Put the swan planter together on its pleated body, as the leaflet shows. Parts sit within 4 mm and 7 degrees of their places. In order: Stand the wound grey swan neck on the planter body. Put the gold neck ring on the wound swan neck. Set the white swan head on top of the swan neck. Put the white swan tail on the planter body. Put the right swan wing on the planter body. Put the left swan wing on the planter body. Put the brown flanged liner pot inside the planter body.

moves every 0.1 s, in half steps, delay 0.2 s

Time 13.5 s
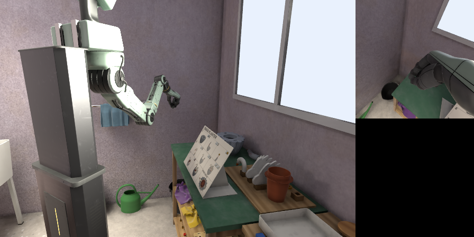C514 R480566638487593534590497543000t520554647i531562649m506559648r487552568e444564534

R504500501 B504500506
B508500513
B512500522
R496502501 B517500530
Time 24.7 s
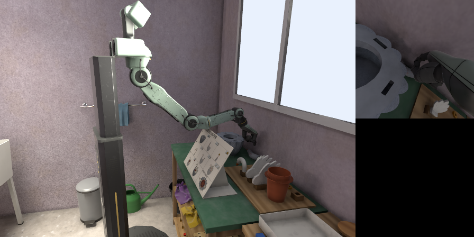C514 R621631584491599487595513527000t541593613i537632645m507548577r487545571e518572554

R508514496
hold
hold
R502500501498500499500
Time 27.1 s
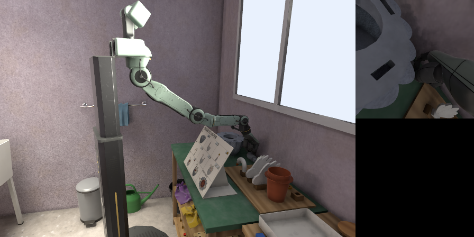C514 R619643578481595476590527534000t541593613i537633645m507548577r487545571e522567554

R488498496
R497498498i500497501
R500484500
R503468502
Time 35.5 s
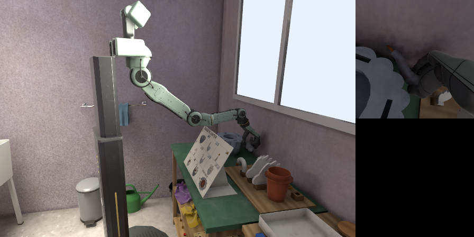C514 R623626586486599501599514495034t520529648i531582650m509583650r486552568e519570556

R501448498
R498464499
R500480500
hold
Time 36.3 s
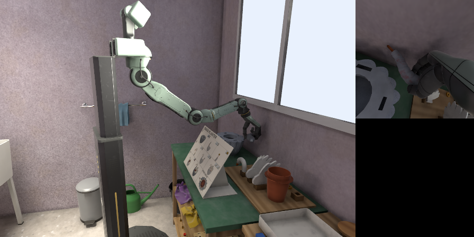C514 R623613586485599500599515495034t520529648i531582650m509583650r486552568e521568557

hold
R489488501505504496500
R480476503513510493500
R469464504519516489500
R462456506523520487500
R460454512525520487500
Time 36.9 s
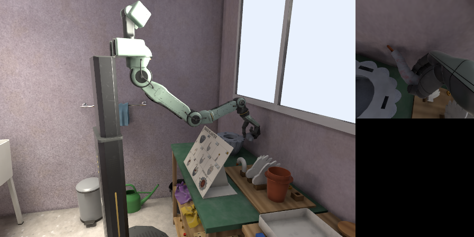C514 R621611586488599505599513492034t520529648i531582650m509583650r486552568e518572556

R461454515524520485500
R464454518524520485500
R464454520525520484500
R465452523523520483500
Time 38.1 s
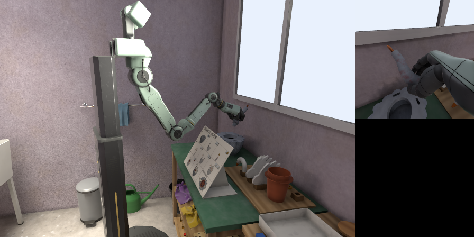C514 R601581602540578548584489448034t520529648i531582650m509583650r486552568e489594556

R478462541518518476500
R481464544518518473500
R483468545516518472500
R483470548515518474500
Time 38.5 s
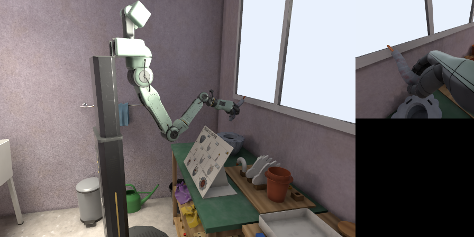C514 R596570612563559551572482433034t520529648i531582650m509583650r486552568e481596561

R484472551515518471500
R486474555515518471500
R487478556515516471500
R489484557513516470500
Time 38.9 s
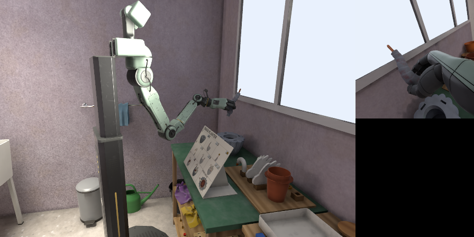C514 R594564621578541547559477422034t519529648i531581650m509583650r486552568e477596565

R491494558512516471500
R491502558510516470500
R493512552509516472500
R494516541507512478500
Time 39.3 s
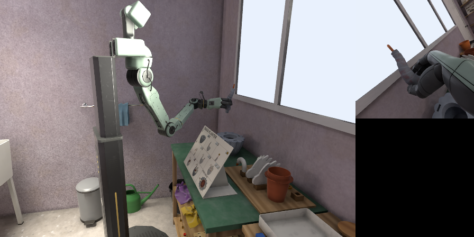C514 R592560634590518539543474413034t519529648i531581650m509583650r486552568e477593574

R498514526507506485500
R499508512503502492500
R499502504501502496500t504529491m499485494
hold
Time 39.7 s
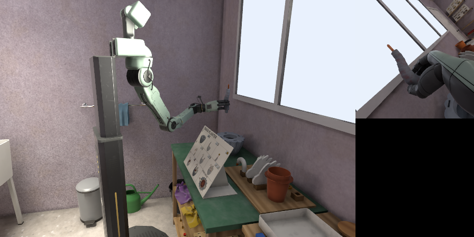C514 R591563643595499531529473408034t519529648i531581650m509583650r486552568e479587583

hold
R498500499
hold
hold
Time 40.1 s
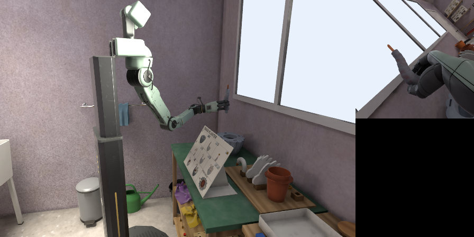C514 R591563643595497530528473408034t520529648i531581650m509583650r486552568e479587583

hold
hold
hold
R498498499
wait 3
R500500500
R500510500e500512500
R498522499e500526500
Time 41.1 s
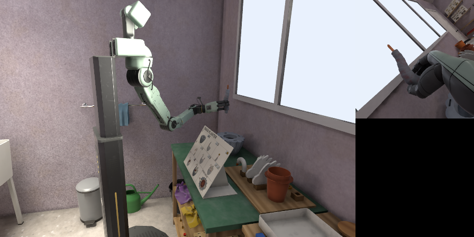C514 R591563643595497530528473408034t520529648i531581650m509583650r486552568e479587583

R498534499e498538499
R500542500e500542500
R500552500e500544500
R500548500e500542500
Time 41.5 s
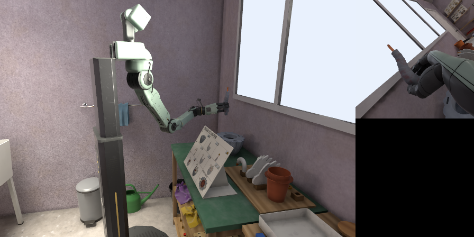C514 R591569643595498530528473408034t520529648i531581650m509583650r486552568e479594583

R500542500e500542500
R498540499e500542500
R498540499e498542499
R500540500e500542500
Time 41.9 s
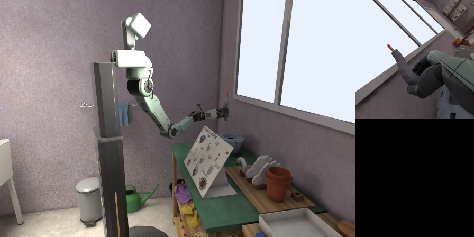C514 R591579643595497530528473408034t520529648i531581650m509583650r486552568e479601583

R500538500e500542500
R500540500e500542500
R498540499e500542500
R498538499e500542500
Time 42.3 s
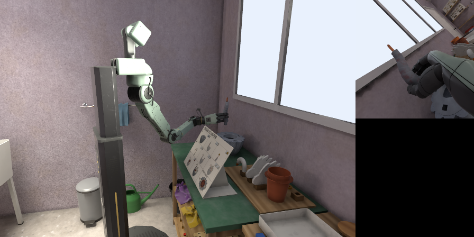C514 R591590643595497530528473408034t520529648i531581650m509583650r486552568e479613583

R500538500e500542500
R500536500e500542500
R500528500e500542500
R498516499e500528500
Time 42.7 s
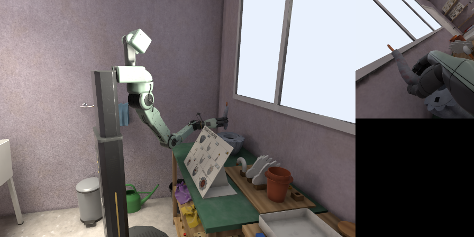C514 R591599643595498530528473408034t520529648i531581650m509583650r486552568e479622583

hold
hold
hold
hold
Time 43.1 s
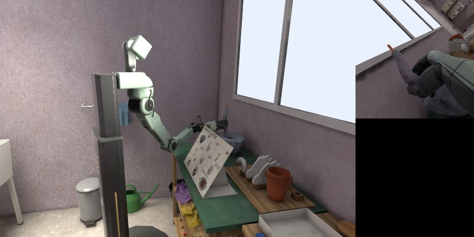C514 R591602643595497530528473408034t520529648i531581650m509583650r486552568e479626583

hold
R501500498t505529492
R506502499
R506504499500502500500
R504506501
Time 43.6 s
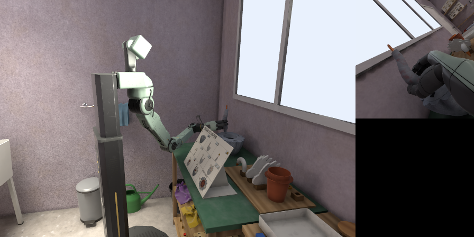C514 R591602643595497530528473408034t520529648i531581650m509582649r486552568e479626583

R502508501
R500508500
R498508499
R498508499
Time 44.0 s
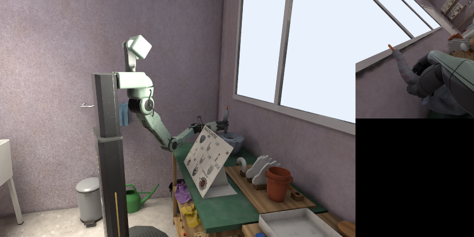C514 R592604643596498529528473408034t521528648i531581650m509582649r486552568e480625584

R500510500
R500514500t502529491m498486495
R500500500500500500500
R500498500499500502500
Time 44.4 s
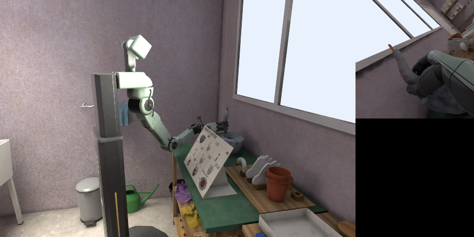C514 R592605643596497529527473408034t522529649i531582650m509582649r486552568e480625584

hold
hold
hold
hold
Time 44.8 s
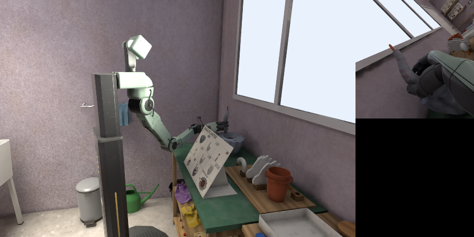C514 R592605643596497529527472408034t521529648i531582650m508582649r486552568e480625584

R500494500t501529491i499485495
R500488500
hold
hold
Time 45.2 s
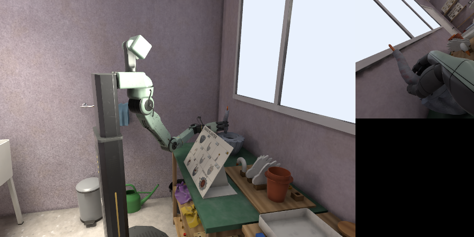C514 R592604643596498529528472408034t520529648i531581650m507582649r486552568e480625584

R498496499
hold
hold
R500504500
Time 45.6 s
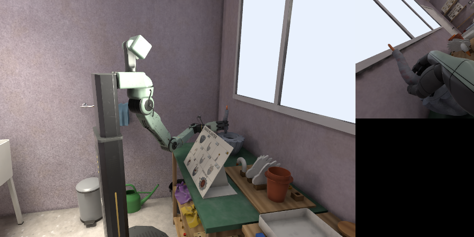C514 R592603643596498529528473408034t520528648i531581649m507582649r486552568e480625584

R500508500
R498508499
R498508499
R498510499
R500510500
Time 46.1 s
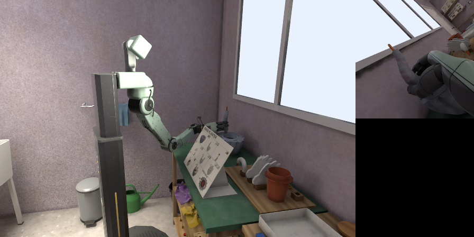C514 R592605643596497529528473408034t520528648i531581649m507582649r486552568e479625584

R500508500499500502500
R500506500
R500508500500500503500
R502508501498500503500
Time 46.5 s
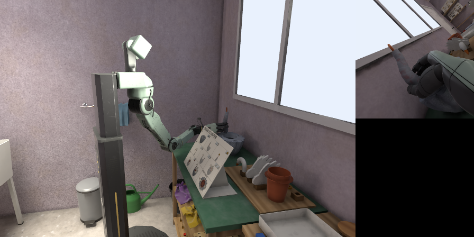C514 R592607643596498529528472408034t519528648i531581649m507583649r486552568e479625583

R502508501
R500510500499500502500
R500510500
R500508500499500502500
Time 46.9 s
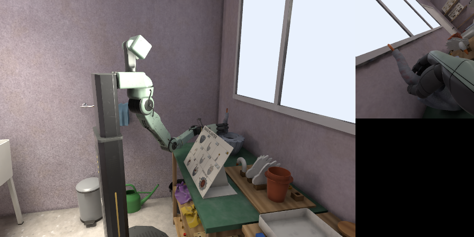C514 R592609643596500529528472408034t519528648i531581649m507583649r486552568e479625583

hold
hold
R499504502t501515497i499493499m500493498
Rt499500500i500499500m500499500
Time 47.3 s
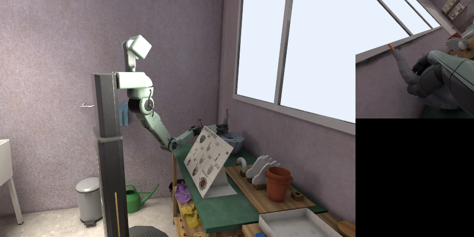C514 R592611643596501529528471408035t520528648i531582650m508583650r486552568e479625583

R497502500t500499500i500501500m499500500
R494502498m499500500
R475502493t500500499m500500499
R453502486t500499500i500501500m500501500
R439498481498500503500t500496500i500504500m500504500r500500501
R437494480495500509500t500493500i500509500m500508500r500498505
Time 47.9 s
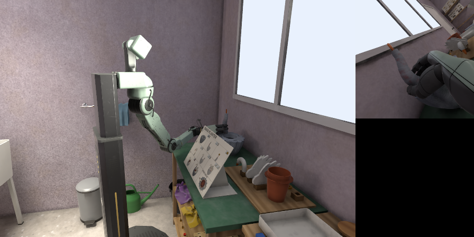C514 R588611642596501529529471409039t520526648i531583650m507585650r486552568e476629581

R445486486490500520500t500491500i500511500m501510500r501497508
R455478490481502531500t500494500r501497508
R459470494476500535500r500499506
R461466495475498536500
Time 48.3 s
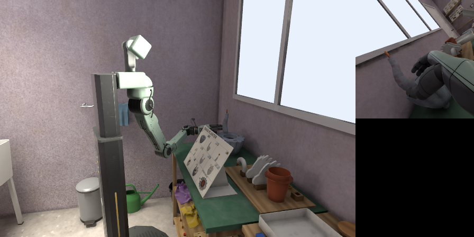C514 R575610639595514529532469411056t520518648i531593650m508594650r486549574e468634576

R464462495475498536500r500500502
R468456496475494536500
R472448496472492536500
R477442497470490535500
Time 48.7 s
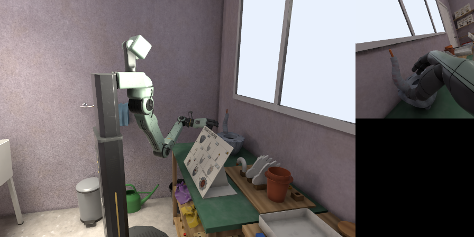C514 R566603637586545525543463418060t520516648i531595650m508596650r486548579e468632579

R484436501469486534500
R492432501467482533500
R502426501466476532500
R512422504464470530500
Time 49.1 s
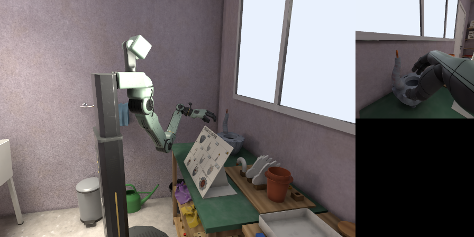C514 R561591637568570519561460432060t520516648i531595650m508596650r487548579e474624590

R521422506462466526500
R526424505463462522500
R532428504465458519500
R538432504468454516500
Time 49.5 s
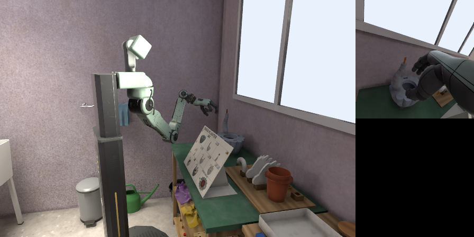C514 R563575637548587510583460461060t520516648i531595650m508596650r487548579e486608600

R543436503471450511500
R546442500475448509500
R547448498478446506500
R548454497479446504500
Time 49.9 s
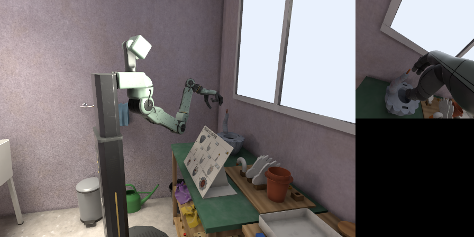C514 R571561638535594503594465502060t520516648i531595650m508596650r487548579e501593601

R550460493483446502500
R553466493486444502500
R553474490489442501500
R554480486490442503500
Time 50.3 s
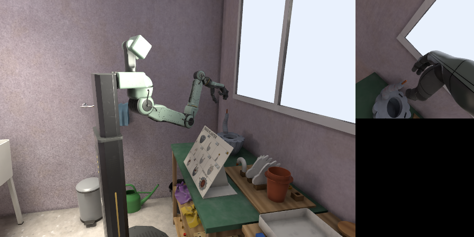C514 R580552637532595501587471540060t520516648i531595650m508596650r487548579e512584597

R553488483490444503500
R553494480493444502500
R549504479495444504500
R545510477495446504500
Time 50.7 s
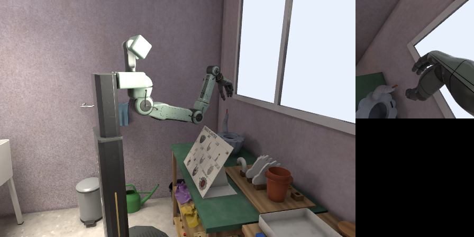C514 R591547635529596504561478576060t520516648i531595650m508596650r487548579e526574585

R536514480495454504500
R524514485498466503500
R513510493499482502500
R504504498
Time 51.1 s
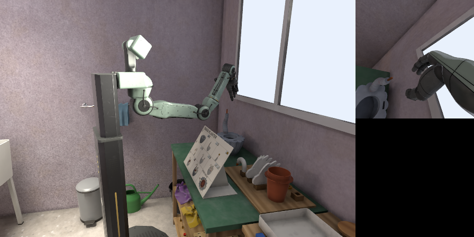C514 R601548630525597508527485595060t520516648i531595650m508596650r487548579e535564574

hold
hold
hold
hold
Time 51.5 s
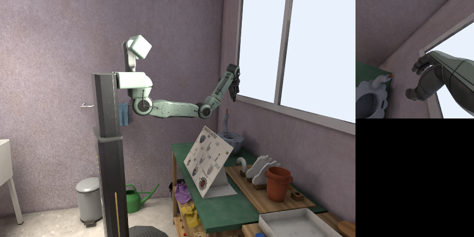C514 R602549630523597510519486597060t520516648i531595650m508596650r487548579e536562571

hold
R502502501
hold
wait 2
B500500501
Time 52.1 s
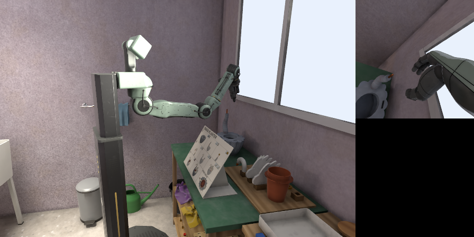C514 R603550630523597510519486597060t520516648i531595650m508596650r487548579e536562571

B500500504
B499500509
B498500515
B497500521
R497498503 B497500526
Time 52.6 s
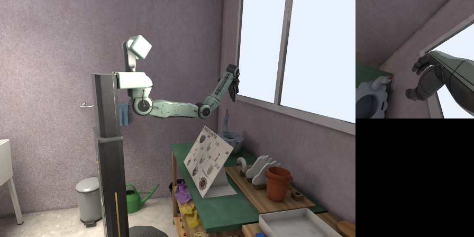C514 R601550632523597510518485597060t520516648i531595650m508596650r487548579e535562573

B497500530
R499500502 B496500535
B495500539
R497500500 B495500543
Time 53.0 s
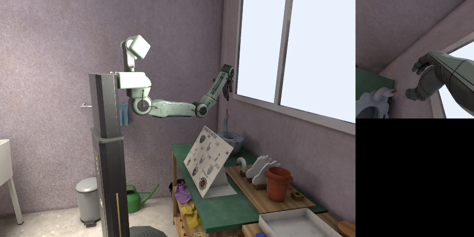C514 R589549647522597512509485598060t520516648i531595650m508596650r487548579e528562583

B495500547
R499500501 B494500552
B493500555
B493500558
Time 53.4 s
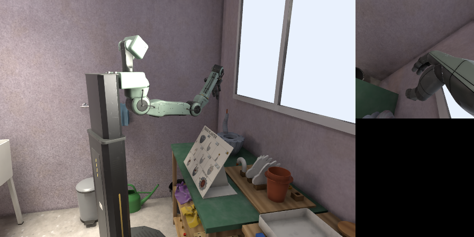C514 R572549664520597515498485599060t520516648i531595650m508596650r487548579e520562592

B493500561
B493500564
R498500501 B492500565
B492499567
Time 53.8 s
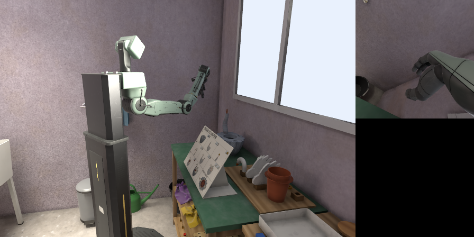C514 R537550689517597518478486596060t520516648i531595650m508596650r487548579e498562610

B492499568
B492499569
B492499569
B492499570
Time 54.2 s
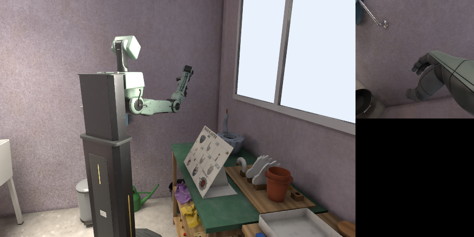C514 R503550705513597521461486591060t520516648i531595650m508596650r487548579e482562619

B492499569
B492499568
B492499567
B492499566
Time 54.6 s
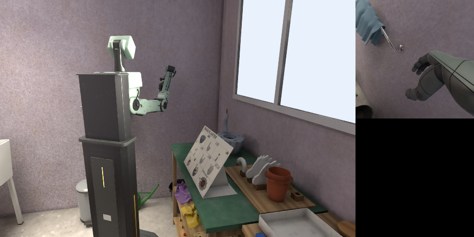C514 R459550715509597524442486580060t520516648i531595650m508596650r487548579e457562627

B492500564
B493500562
B493500560
B493500557
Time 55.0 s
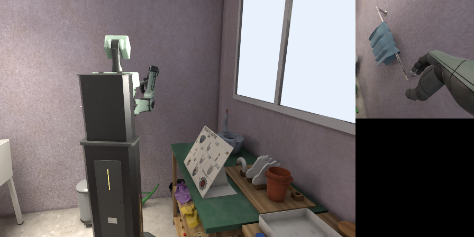C514 R412550715503597525426486565060t520516648i531595650m508596650r487548579e427562629

R502500500 B494500553
B495500549
B495500546
B495500542
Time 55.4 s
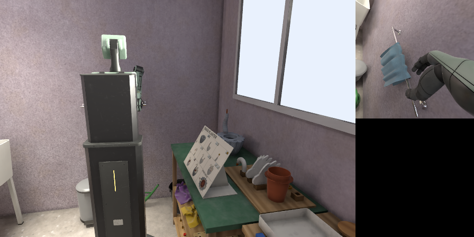C514 R377550709499597525416486552060t520516648i531595650m508596650r487548579e407562626

B495500537
B496500532
R503498499 B497500528
R504500502 B497500523
